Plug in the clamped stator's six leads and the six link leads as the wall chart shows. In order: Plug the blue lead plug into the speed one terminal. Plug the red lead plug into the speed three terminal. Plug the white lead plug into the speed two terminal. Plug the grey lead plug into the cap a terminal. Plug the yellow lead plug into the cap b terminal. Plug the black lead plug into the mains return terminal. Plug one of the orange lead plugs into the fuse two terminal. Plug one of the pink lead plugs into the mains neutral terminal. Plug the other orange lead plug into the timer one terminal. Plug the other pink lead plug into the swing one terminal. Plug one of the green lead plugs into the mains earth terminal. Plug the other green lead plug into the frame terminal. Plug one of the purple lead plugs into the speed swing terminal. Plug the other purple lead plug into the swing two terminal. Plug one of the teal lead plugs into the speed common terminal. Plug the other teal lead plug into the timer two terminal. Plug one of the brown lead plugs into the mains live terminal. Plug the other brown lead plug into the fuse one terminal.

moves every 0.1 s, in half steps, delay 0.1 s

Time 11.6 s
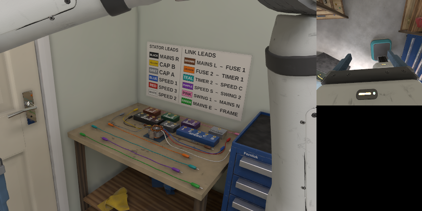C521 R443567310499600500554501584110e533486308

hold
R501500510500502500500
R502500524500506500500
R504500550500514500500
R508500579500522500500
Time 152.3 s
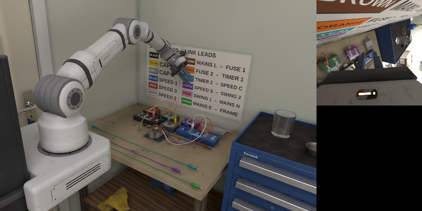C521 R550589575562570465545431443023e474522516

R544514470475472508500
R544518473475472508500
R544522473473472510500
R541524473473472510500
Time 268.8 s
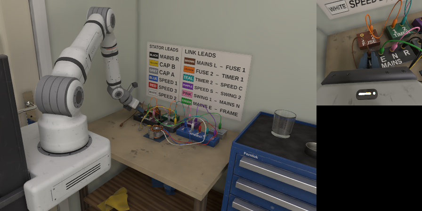C521 R487636588554566552568502427011e448513520

hold
hold
R499498496
R490490487
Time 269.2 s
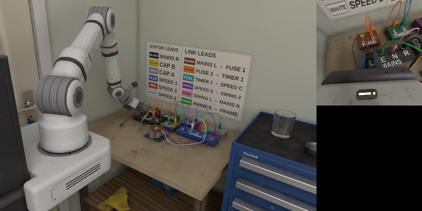C521 R487636588554566552568502427023e448513520

R479476479
R463460466
R455452457
R468454467496504501500
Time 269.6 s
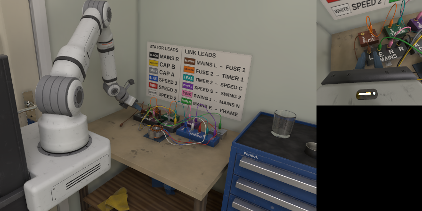C521 R483631584554566552568502427023e445507517

R487464482490510504500
R496466487484520507500
R494460486480526511500
R490456484477528514500
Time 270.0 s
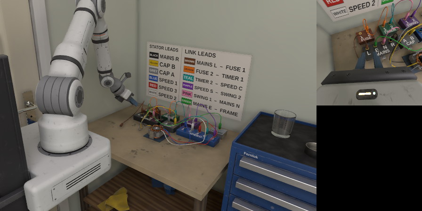C521 R478622578556572541560498420023e441499511

R492456483477528517500
R490458482479528518500
R489458480479530518500
R487460479480530520500
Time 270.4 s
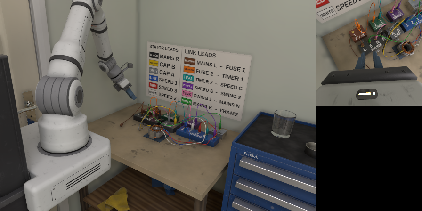C521 R476612574552583518544491411023e439492506

R487458482482530521500
R487458482483530523500
R485458479486530523500
R483458477487530524500
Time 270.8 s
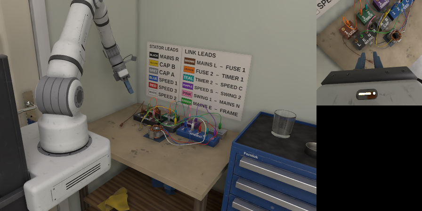C521 R474604571542591498528486405023e441490503

R483458477489530523500
R485460476490532521500
R485460473490532521500
R483462469493532521500
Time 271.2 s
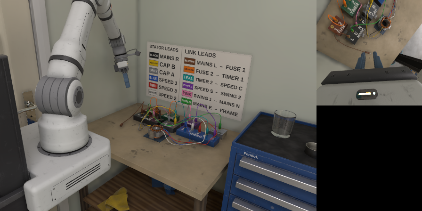C521 R470595566524596483509481402023e443488500

R483466466494532523500
R483472460496534521500
R483478458494534520500
R483486455494534520500
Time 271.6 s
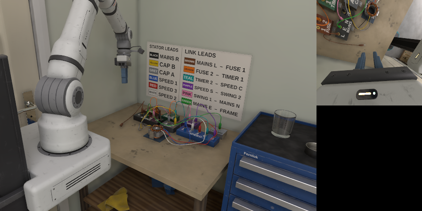C521 R466587558501597476486476404023e446484495

R483494455497534520500
R485504456500534520500
R483512458500534520500
R486522463501534521500
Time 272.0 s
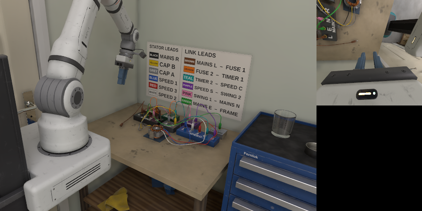C521 R463587549483596476469472409023e450481489

R487530470503532520500
R489536477504532518500
R490540484507534518500
R492544491508534517500
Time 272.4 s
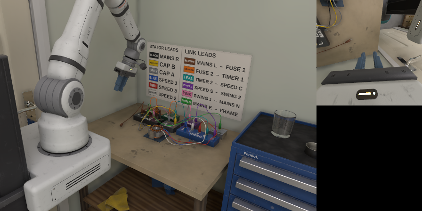C521 R459594543462591486450467420023e454480486

R494546497510534516500
R496546501513534516500
R496546504516534513500
R497544506517534511500
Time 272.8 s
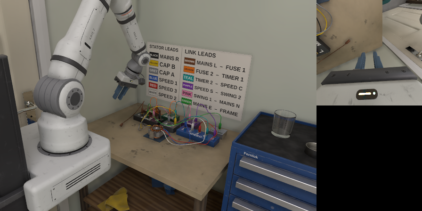C521 R458604542450586505435466432023e460482487

R496544507517534509500
R499546510520534506500
R500546511520534503500
R503546511520534500500
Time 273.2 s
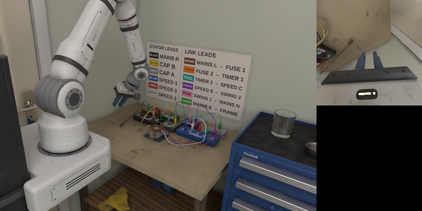C521 R458612544449582526423470443023e464484488

R504544513521534499500
R504544513521534496500
R506544511520532492500
R506544511520532489500
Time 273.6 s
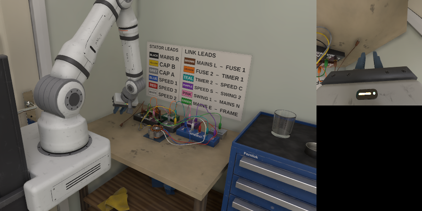C521 R459623547461576552410479463023e468489493

R508542511520534486500
R510536510520532483500
R511528509516530482500
R510518507513524484500
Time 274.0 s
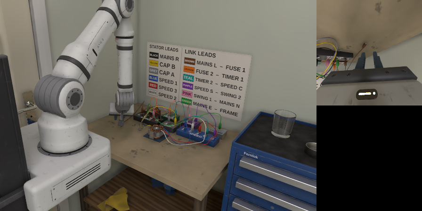C521 R460632549482571568402492482023e468497501

R507510504509518489500
hold
R501500499
hold
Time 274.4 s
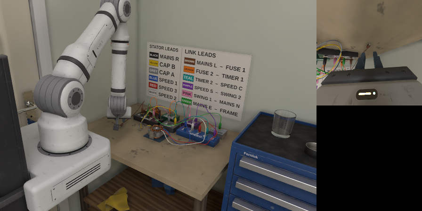C521 R462634549494568573400500492023e465501507

R500500500
R499500504500502500500
R500506517496508504500
R500512531491512508500
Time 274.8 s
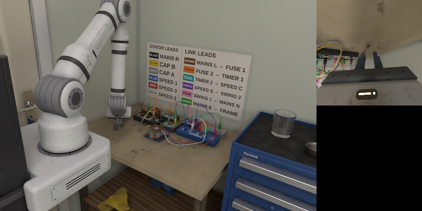C521 R462634550495568573400499494023e465501507

R503524545491516511500
R501532550490516513500
R501538538490516513500
R501536521491516511500
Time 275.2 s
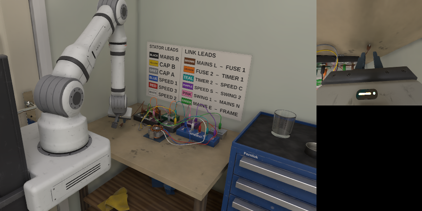C521 R462640559496573568401490505023e461504511

R501528507494510506500
R499518501497504503500
hold
R500502500
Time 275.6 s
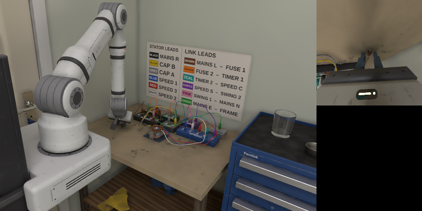C521 R462645561497575566402486512023e460509514

R500502500500500500477
hold
hold
hold
hold
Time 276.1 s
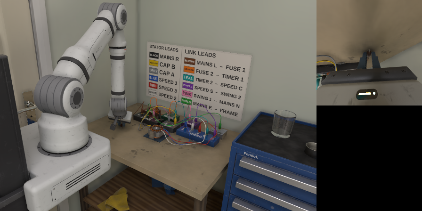C521 R462645561498575566402486512014e460509514

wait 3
R500496500
R500490500500498500500
R500480500499494501500
R499474501497488503500
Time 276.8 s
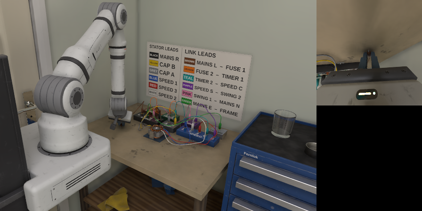C521 R462644561497575566402486512011e460508514

R497468503491476506500
R497464506489468506500
R500464506486464503500
R503466506486464500500
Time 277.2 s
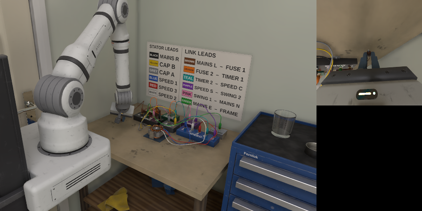C521 R461639562487578562401484500011e463502508

R506466509487464499500
R507468510489464494500
R510470513489464491500
R510472516490464490500
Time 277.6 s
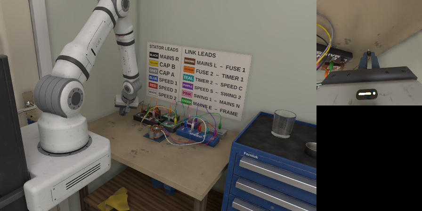C521 R463631564472584547405484473011e464497503

R514474517490464487500
R515476518492464486500
R517478523494466483500
R517482523496466482500
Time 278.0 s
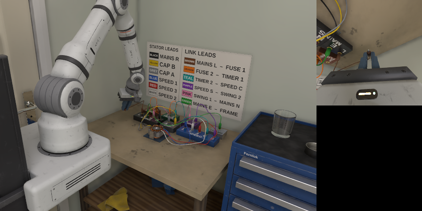C521 R465626567469589535413488453011e463495502

R520482526499466482500
R521484527499466482500
R521486527499466482500
R521488527500466480500
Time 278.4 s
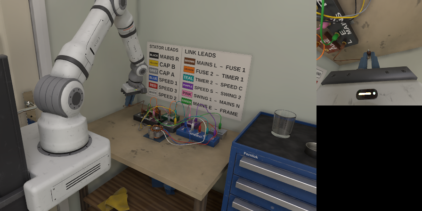C521 R470621573475594525428499430011e461496503

R524488530503468480500
R523488531503468480500
R523490531500468480500
R524494533501468479500
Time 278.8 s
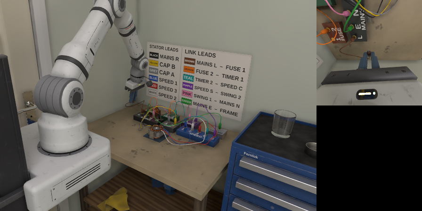C521 R474619578482596521445507417011e460498505

R524496533501468479500
R524496533501468479500
R524496533500468477500
R527498533499470476500
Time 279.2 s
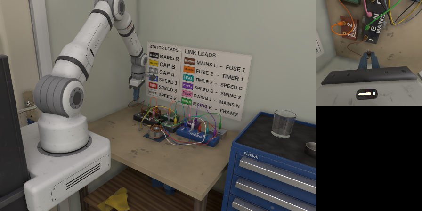C521 R479617586494598518471515405011e459501509

R527500533499472476500
R524502533497472475500
R524502533499474473500
R527504533497474472500
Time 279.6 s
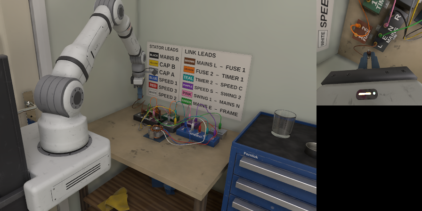C521 R485617593508598516495517402011e457505512

R527506533497476469500
R527508533497478469500
R525510531499480467500
R525514531500482466500
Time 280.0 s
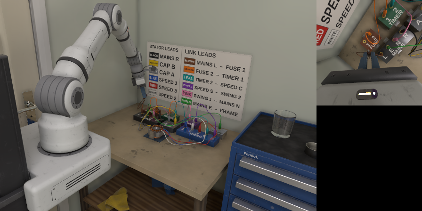C521 R491619600526595517516513402011e455510517

R523518528502484465500
R520520526502486465500
R517518517503486463500
R514516511504488465500
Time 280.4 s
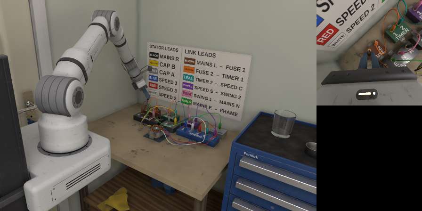C521 R496622606547586521531507405011e452517521

R508512506504490473500
R503506503504494482500
R501500501503498489500
R500500500
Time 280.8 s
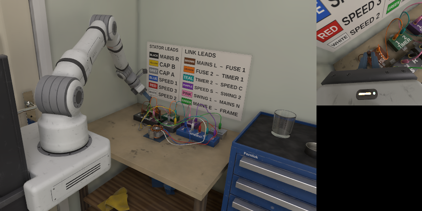C521 R498625608560575527538503407011e449520524

R500500500500500500500
hold
hold
R500514497499496493500
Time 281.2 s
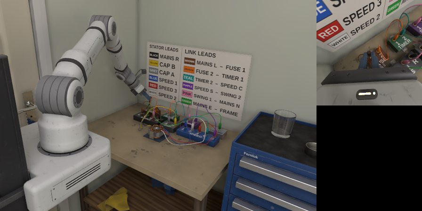C521 R498625608563573528538502408011e448521524

R500528497500492486500
R499530499500494489500
R501520501
R506514500
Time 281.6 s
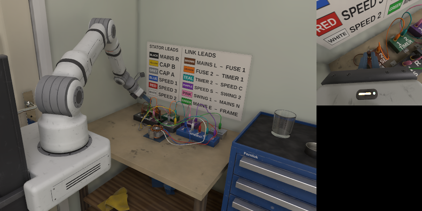C521 R498629608566569530541500409011e448524526

R507510501
R507508504
R507508504
R504510501
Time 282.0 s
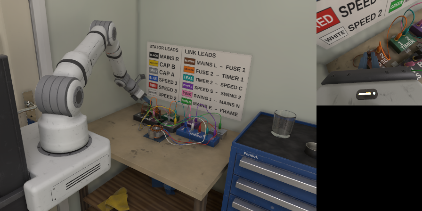C521 R499632608566569530541499409011e448526526

R501514499
R499518499
R499524499
R499528499
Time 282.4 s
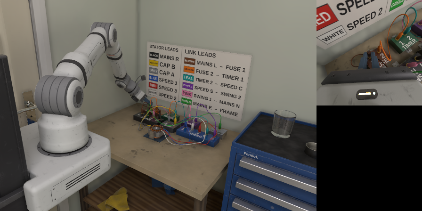C521 R499634608566568530541500409011e449528527

R499532499
R499532499
R500526500
R500518500
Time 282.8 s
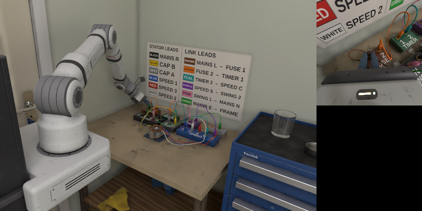C521 R499635608568567530541500409011e448530528

R500510500
R500506497
R500506497
hold
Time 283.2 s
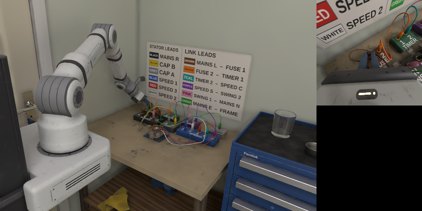C521 R499635608567568530541500409011e448529527

R500508500
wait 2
R499510499
R499512499
R500520500496500507500
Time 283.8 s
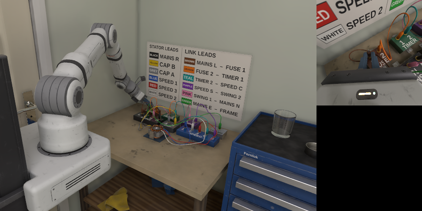C521 R499635608567568530541500409011e449529527

R500528500494500511500
R500526497497500506500
R497526497501500496500
R497526497501500490500
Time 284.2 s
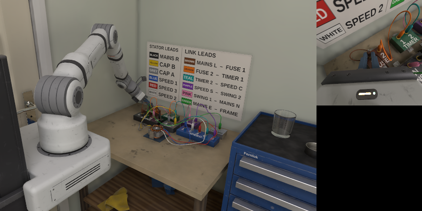C521 R499635609565570530541500409011e449529527

R497526497500500494500
R500528497496498504500
R500530497493498513500
R500532497
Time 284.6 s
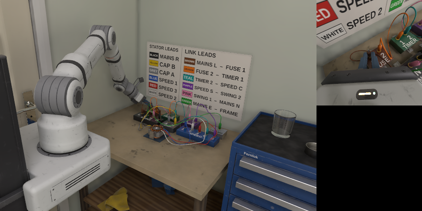C521 R499635608570564531541500409011e448531528

R499530499
R499522499
R499514499496500507500
R499508499
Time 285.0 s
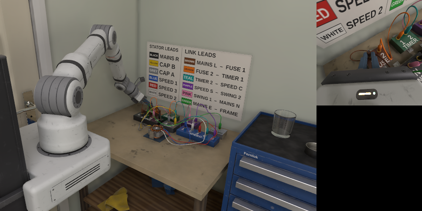C521 R499635609568566531541500409011e448530528

R499506499
hold
hold
R497500500
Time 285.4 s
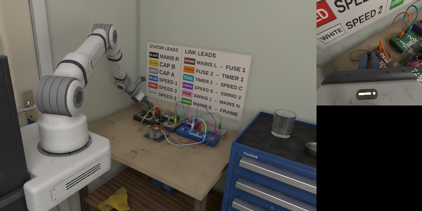C521 R499635608567568530541500409011e449529527

R497494497
R494482494496502507500
R492470489493504513500
R487462479489508523500
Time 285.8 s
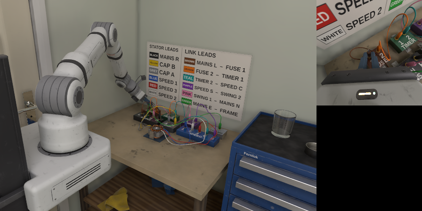C521 R499633608565571528540499409011e449527527

R485462470487510530500
R482466465489512534500
R478470460489512534500
R475474457490514535500
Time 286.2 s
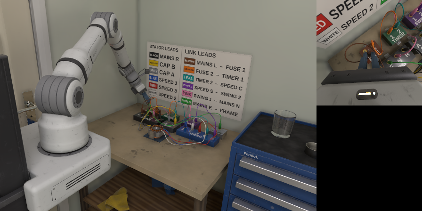C521 R495625601550585518534500406011e451518522

R475478455490516535500
R475482452493518535500
R470486450494518534500
R470488450496520533500
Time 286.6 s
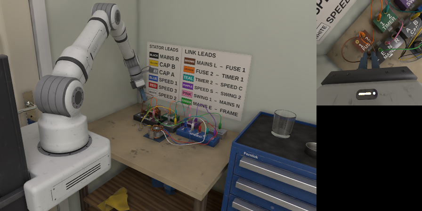C521 R490621592528596508523502403011e454509517

R472490452497524531500
R472494449498526530500
R472496449497526528500
R473496450498526527500
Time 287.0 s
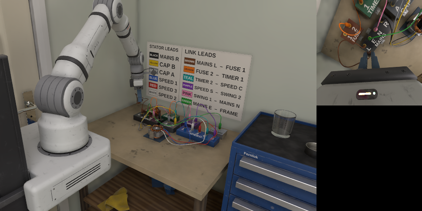C521 R484619581507600504505503400011e457503511

R473498450497528525500
R472500452497528525500
R472502452497528525500
R473504453498530524500
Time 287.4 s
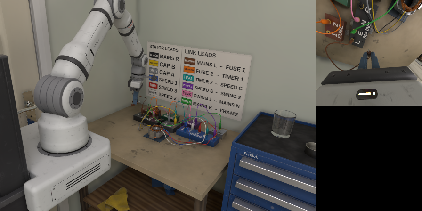C521 R478619571489599503485501401011e459498506

R473506453498530524500
R473510453498530524500
R473512456500530523500
R475514457503530523500
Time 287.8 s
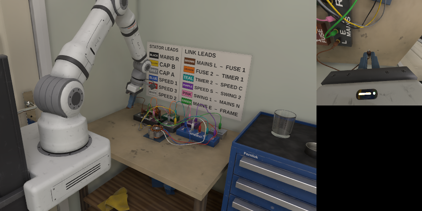C521 R473620562474596505466496406011e463495502

R475516457504530521500
R478520460506530520500
R478524463507530521500
R480528466510532518500
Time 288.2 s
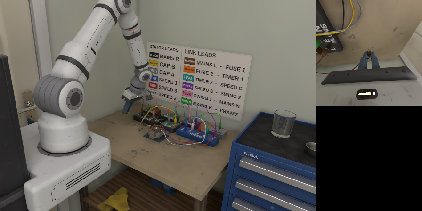C521 R467625552460590517445491417011e466494499

R482530470511532517500
R483534474514532514500
R486538480517532511500
R490540484518534507500
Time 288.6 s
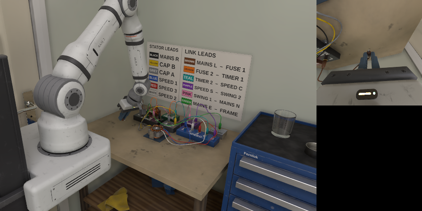C521 R463631547456584533430490429011e471496498

R494540491518534504500
R499536499518532501500
R504532501518532499500
R506524503516526496500
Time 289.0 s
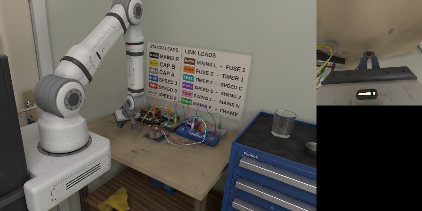C521 R462640545465575555414496450011e476503502

R504518501510518496500
R501516501504508496500
R501516501501502499512
hold
